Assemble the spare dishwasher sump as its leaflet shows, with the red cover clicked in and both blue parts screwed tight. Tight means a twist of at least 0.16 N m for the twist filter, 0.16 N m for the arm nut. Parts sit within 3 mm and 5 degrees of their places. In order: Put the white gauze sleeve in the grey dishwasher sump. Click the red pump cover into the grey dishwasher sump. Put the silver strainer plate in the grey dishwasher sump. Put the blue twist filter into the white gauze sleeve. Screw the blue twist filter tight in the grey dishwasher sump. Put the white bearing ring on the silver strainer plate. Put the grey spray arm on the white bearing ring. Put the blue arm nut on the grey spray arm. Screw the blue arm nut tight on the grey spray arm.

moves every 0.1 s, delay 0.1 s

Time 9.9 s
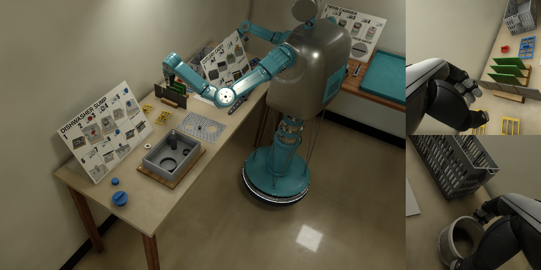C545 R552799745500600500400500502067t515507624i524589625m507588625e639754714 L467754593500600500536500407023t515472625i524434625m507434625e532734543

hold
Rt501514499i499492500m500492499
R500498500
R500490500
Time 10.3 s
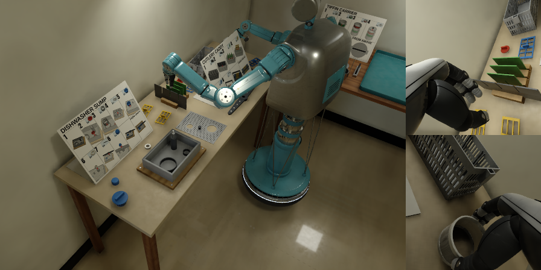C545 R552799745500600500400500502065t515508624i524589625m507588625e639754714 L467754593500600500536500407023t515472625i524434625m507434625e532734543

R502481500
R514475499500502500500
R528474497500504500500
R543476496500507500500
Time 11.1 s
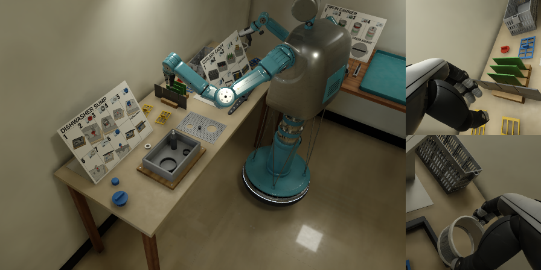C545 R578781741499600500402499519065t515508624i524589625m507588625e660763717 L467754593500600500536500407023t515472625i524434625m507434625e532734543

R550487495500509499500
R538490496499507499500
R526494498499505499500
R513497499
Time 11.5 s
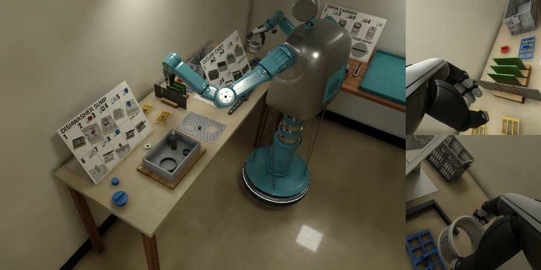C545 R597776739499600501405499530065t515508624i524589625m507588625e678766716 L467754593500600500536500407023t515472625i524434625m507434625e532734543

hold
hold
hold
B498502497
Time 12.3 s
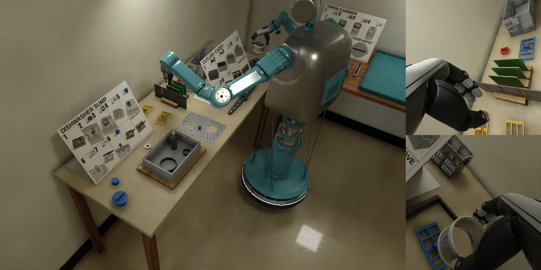C545 R604776734500600500407500537065t515508624i524589625m507588625e682766709 L464754596500600500531500405023t515472625i524434625m507434625e528734543

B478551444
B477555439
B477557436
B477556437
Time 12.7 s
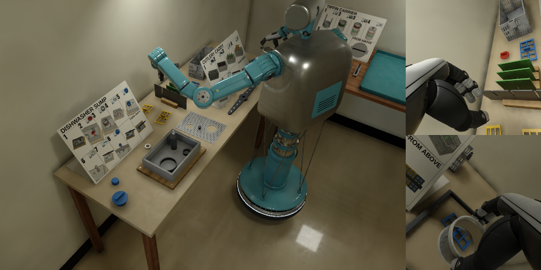C545 R616776717500600500415500552065t515508624i524589625m507588625e689766680 L454754605500600500514500401023t515472625i524434625m507434625e509734542

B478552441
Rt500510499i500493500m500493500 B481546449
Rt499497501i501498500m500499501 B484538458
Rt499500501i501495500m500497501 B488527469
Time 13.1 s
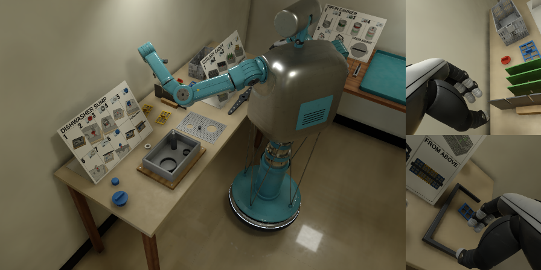C545 R625775698500600500425500566039t516524623i523578625m506577624e691766648 L446754616500600500497500400023t515472625i524434625m507434625e488734545

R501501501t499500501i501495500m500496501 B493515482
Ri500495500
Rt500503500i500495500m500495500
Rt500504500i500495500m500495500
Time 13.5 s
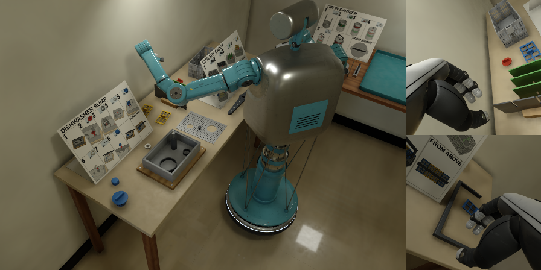C545 R627776693500600500428500570035t515523624i524573625m506574625e690766636 L444754619500600500492500400023t515472625i524434625m507434625e481734547

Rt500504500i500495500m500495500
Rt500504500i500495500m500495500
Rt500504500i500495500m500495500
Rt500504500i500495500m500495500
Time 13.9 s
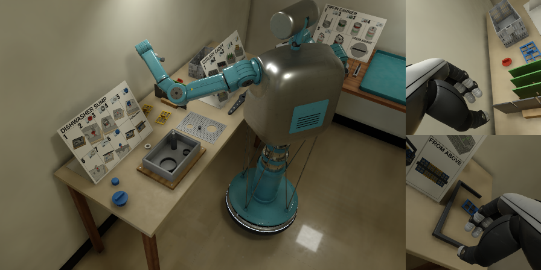C545 R627776693500600500428500570024t515528624i524567625m506567625e690766637 L445754619500600500492500400023t515472625i524434625m507434625e482734547

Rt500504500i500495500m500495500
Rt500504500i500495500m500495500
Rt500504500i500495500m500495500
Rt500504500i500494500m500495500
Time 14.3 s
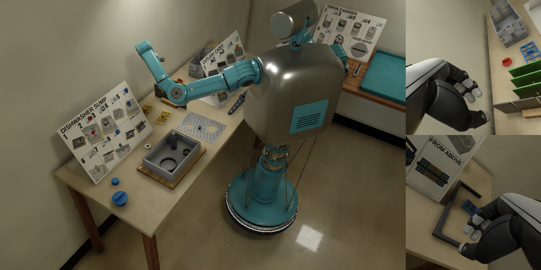C545 R627776693500600500428500570013t516533624i524560626m506561625e690766637 L444754619500600500492500400023t515472625i524434625m507434625e481734546

Rt500504500i500494500m500495500
Rt500505500i500494500m500495500
Rt499499500i500499500m500502500
R496501494500497501500t499492500i500510500m500509500
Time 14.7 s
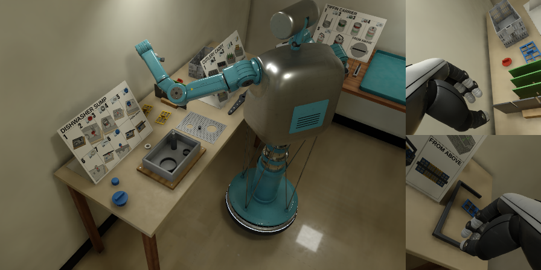C545 R627776693500600500428500570002t516538625i524554626m506555626e690766637 L444754619500600500492500400023t515472625i524434625m507434625e481734546

R491503485501493502500t500486500i501519501m500515500
R485505475502489503500t500483500i500518500m500517500
R481506467502486504500t500482500i499517499m500517500
R478506464503484504500t500482500i499517499m500517500
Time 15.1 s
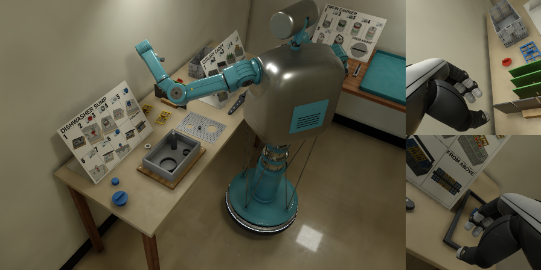C545 R622777686497600502420496561036t515522625i524572626m506573626e690767634 L445754619500600500492500400023t515472625i524434625m507434625e481734546

R477507463503483505500t500482500i500518500m500517500
R477507462503483505500t500482500i500518500m500517500
R477507462504483504500t500486500m500514500
R477507463504484504500i500508499
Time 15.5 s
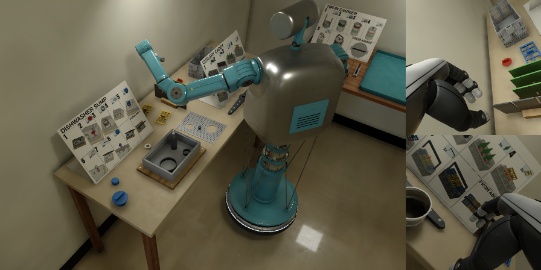C545 R611780670490599506409488539082t515499625i524595626m507595626e691771628 L445754619500600500492500400023t515472625i524434625m507434625e481734546

R478507463504484504500
R478507463505484504500i500502500e495508487
R478507464505484504500e494507488
R482506470504486503500e494505491
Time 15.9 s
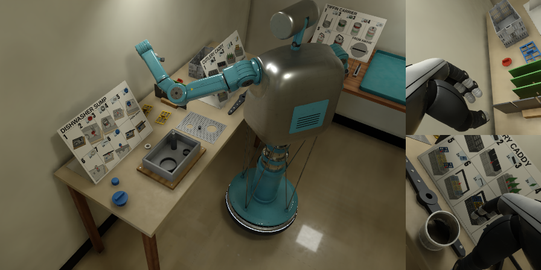C545 R601783654483598510403481515092t515494625i524601625m507600626e690774622 L445754619500600500492500400023t515472625i524434625m507434625e481734547

R487504478503490502500
R493502488501495501500
hold
R500500500
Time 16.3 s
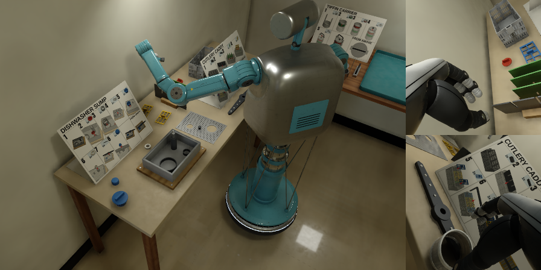C545 R596784647479597511402479502092t515494625i524600625m507600626e688775619 L444754619500600500492500400023t515472625i524434625m507434625e481734546

R500500500
hold
R498506503
R496514507i500498500m500499500
R495519508501500499500t500503500i500495500m500496500
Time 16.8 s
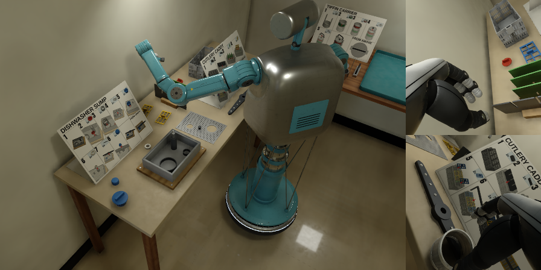C545 R595786648479597511402479502092t515494625i524600625m507600626e688776619 L444754619500600500492500400023t515472625i524434625m507434625e481734546

R495520506
R495520504i500496500m500496500
R496518502t500503500i500496500m500496500
R498512501i500496500m500496500
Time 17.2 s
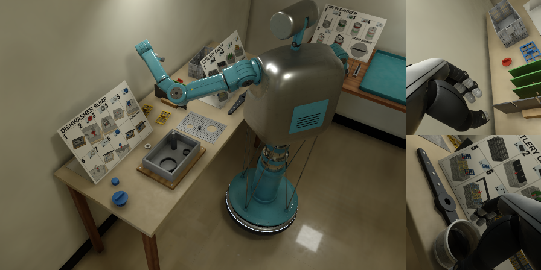C545 R593795650480597512402480502083t515497625i524594626m507595626e687776618 L444754619500600500492500400023t515472625i524434625m507434625e481734546

R499505500t500503500i500496500m500496500
Ri500496500m500495500
Rt500502500i500496500m500495500
Rt500502500i500496500m500495500
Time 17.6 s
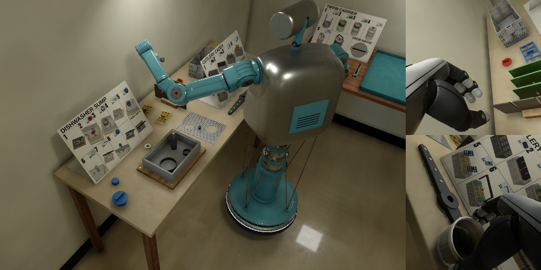C545 R593797650480597512402480502074t515500625i524589626m506590626e687776617 L444754619500600500492500400023t515472625i524434625m507434625e481734546

Ri500495500m500495500
Rt500502500i500495500m500495500
Rt500497500i500501500m500495500
Rt500499500i500500499m500499500
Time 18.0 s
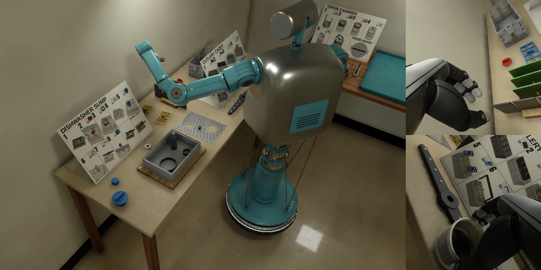C545 R593797650480597512402480502069t515501625i524585625m506584626e687776617 L444754619500600500492500400023t515472625i524434625m507434625e481734546

Rt500506500i500497500m500498499
Rt500511501i500494500m500496499
Rt500513500i499494500m500494498
hold
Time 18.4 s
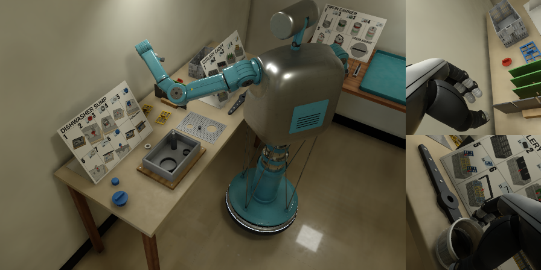C545 R593797650480597512402480502067t515502625i524584625m506583625e687776617 L444754619500600500492500400023t515472625i524434625m507434625e481734546

Rt501512500i499493500m500493499
hold
Ri500493500
L503503505500501500500
L507508512500502500500
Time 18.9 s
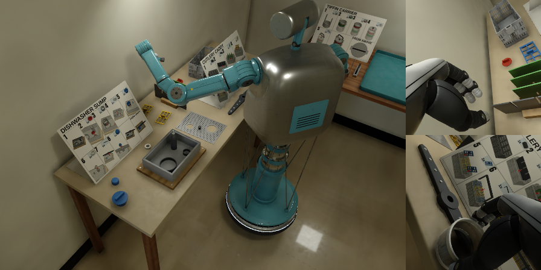C545 R593797650480597512402480502066t515502625i524583625m506582625e687776617 L444754619500600500492500400023t515472625i524434625m507434625e481734546

L512515523500503500500
L517521532500505500500
L521526539500506500500
L523529544500506500500
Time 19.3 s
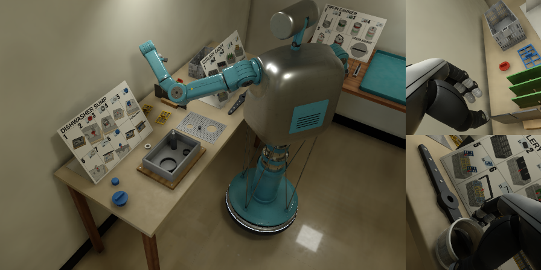C545 R593797650480597512402480502066t515502625i524583625m506582625e687776617 L450760628500600500487500401023t515472625i524434625m507434625e482737552

L525531547500507500500
L526531547501507500500
L526531547501507501500
L525531547500507501500
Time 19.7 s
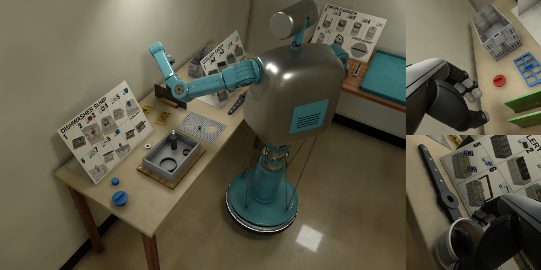C545 R593797650480597512402480502066t515502625i524583625m506582625e687776617 L461773647501600500477500403023t515472625i524434625m507433625e487744566

L523529544500506500500
L521525539501506500500
L517519529501505500500
L512514521500503501500
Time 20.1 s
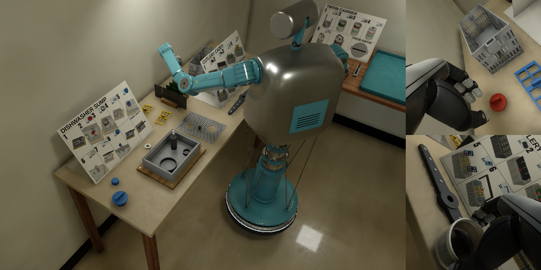C545 R593797650480597512402480502066t515502625i524583625m506582625e687776617 L471785666500600500468500405023t515472625i524434625m507433625e494746582

L506508512
hold
hold
Rt499513500
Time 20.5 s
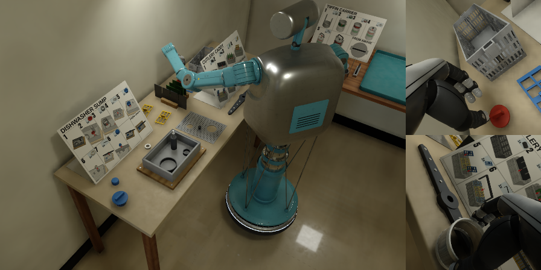C545 R593797650480597512402480502066t515502625i524583625m506582625e687776617 L475789672500600499465499406023t515472625i524434625m507433625e497746588

hold
L500503500
L499511499501500499500
L499518498t500496500i500503500m499504500
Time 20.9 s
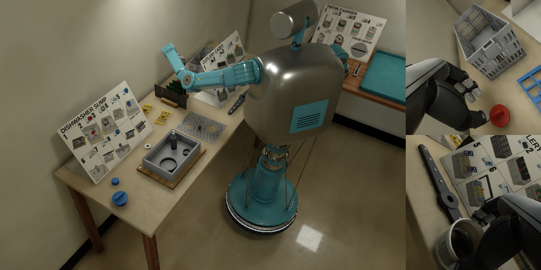C545 R593797650480597512402480502066t514502624i524583625m506582625e687776617 L475789671499600500466499406023t515472625i524434625m507433625e497746588

L499522498t500495500i500504500m499505500
L500522500500499500500t500495500m500505500
Rt501513501 L501521500t500495500i500504500m500505500
L500518500t500495500i500504500m500505500
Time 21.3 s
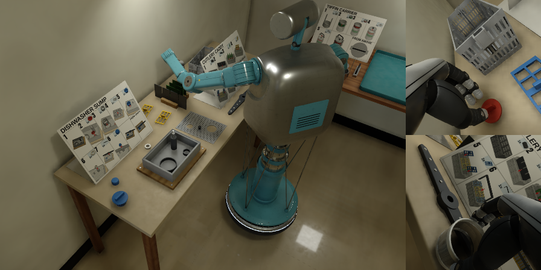C545 R593797650480597512402480502066t514502624i524583625m506582625e687776617 L474798671501600500466500406015t515468625i524438625m506438625e498748588

L500510500t500495500i500504500m500505500
Lt500495500i500504500m500505500
Lt500495500i500504500m500505500
Lt500499500i500504500m500501500
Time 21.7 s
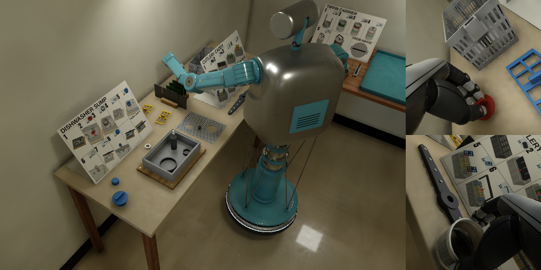C545 R593797650480597512402480502066t514502625i524583625m506582625e687776617 L474802671500600500466500406004t515463625i524442625m506444625e499749589

Lt500495498i500501499m500502498
Lt501490496i499502498m500504497
Lt501485495i499504498m499506497
Li499506498
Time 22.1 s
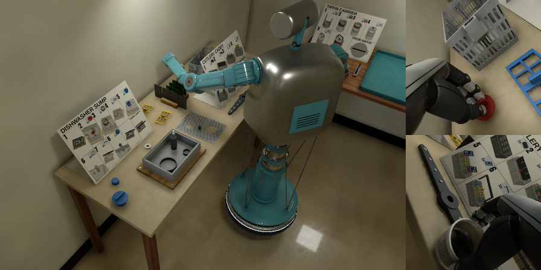C545 R593797650480597512402480502066t514502625i524583625m506582625e687776617 L474802671500600500466500406002t516461624i524443625m507445625e499749589

R500497500t502513500 L500497500
R500488500 L500488500m500507497
R504479502 L500477497t501488495
R516475506499500499500 L501468489500499500500
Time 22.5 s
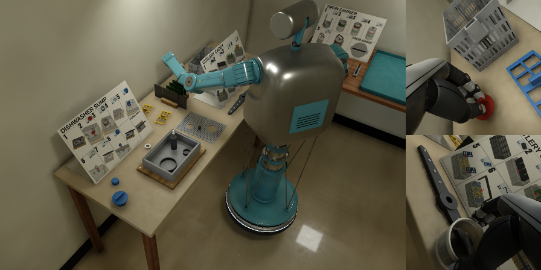C545 R593795650480597512402480502066t516502625i524583625m506582625e687776618 L475800671500600500466500406001t515460624i524443625m506445625e499749588

R530475511498500498500 L503462479500496500500
R543478515497500495500e527482515 L505458469500493500500
R551482518496500492500e532478515 L506456462500491500500
R556484520495500491500e536474513 L507455457500490499500
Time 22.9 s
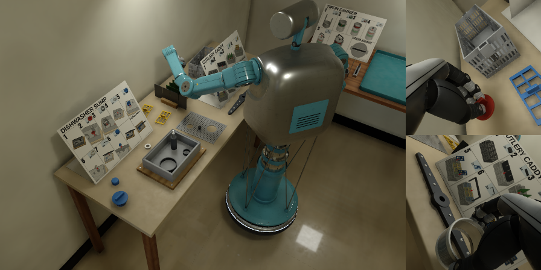C545 R605784654483598509401483503066t516502625i524583625m506582625e694771623 L475785663500600500472500404001t516461624i524444625m506445625e494750576

R556486521495500491500e536472509 L507455456500490499500
R553488519496500492500e533472505 L507459459499491499500
R545489516497500494500e527476502 L506465465499492499500
R533492512497501495500 L504474474499494499500
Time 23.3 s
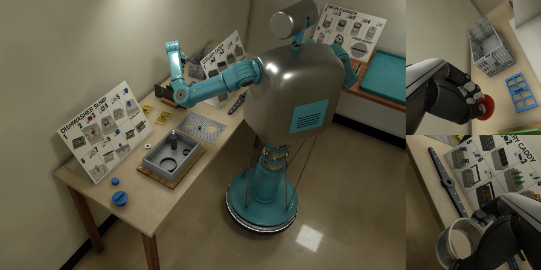C545 R628778661495600503400495503066t516502625i524583626m506582625e709760627 L478766645499600501486501401001t516461624i524444625m506445625e488747558

R521495508 L502483483500497499500
R510498504499500498500 L500493492
R503500502t499513501m500495500
L499500500499499500500
